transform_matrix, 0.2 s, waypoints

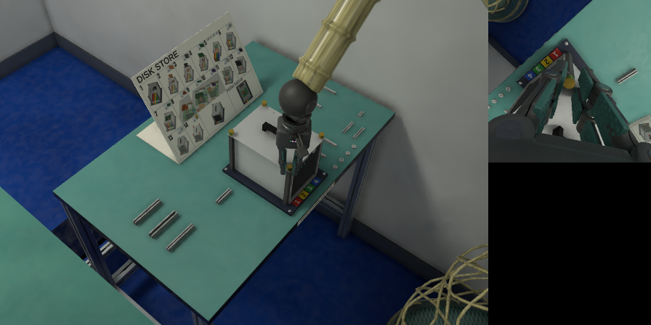R 664 -204 189, 1 0 -100, 100 1 1, 18. Base. Camera 699 627 1187, 6 -63 -77, -99 -10 0
matrix: -0.013 1.000 0.008 0.664 1.000 0.013 0.003 -0.204 0.003 0.008 -1.000 0.189; gripper: 0.018
base: 0.000 0.000 0.000

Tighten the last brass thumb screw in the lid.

matrix: 0.109 0.994 0.008 0.663 0.994 -0.109 0.002 -0.203 0.003 0.008 -1.000 0.189; gripper: 0.009
